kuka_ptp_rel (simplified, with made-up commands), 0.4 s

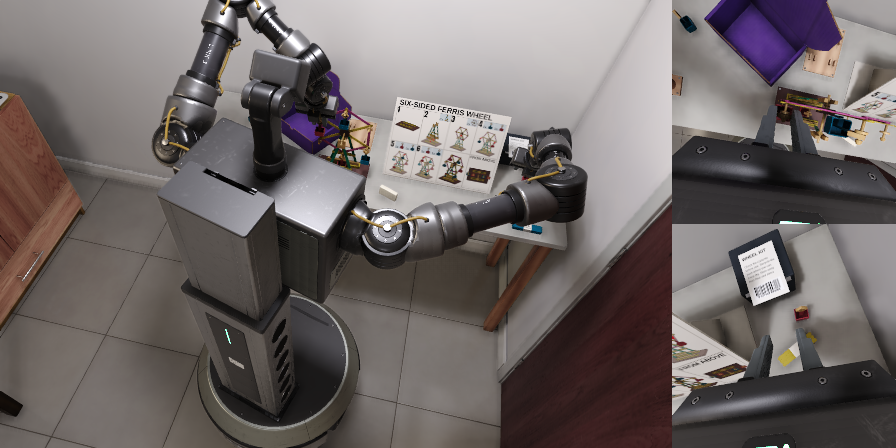R joints 105 51 -124 75 -39 5 -68, 699 -472 101, 53 10 -84, 14 -99 -2, 34. L joints 128 9 -112 128 -70 5 41, 460 111 206, 36 10 -93, 27 -96 0, 21. Torso joints 560. Base. Camera -501 -404 1174, 54 25 -80, 47 -88 5

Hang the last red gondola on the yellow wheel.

R: PTP_REL {A1 -4.79, A2 -3.62, A3 -0.13, A4 -11.37, A5 3.66, A6 4.67, A7 -3.26}
L: PTP_REL {A1 0.02, A2 -0.02, A3 0.02, A4 0.03, A5 -0.01, A6 0.01, A7 0.05}
L: GRIP(18.5)
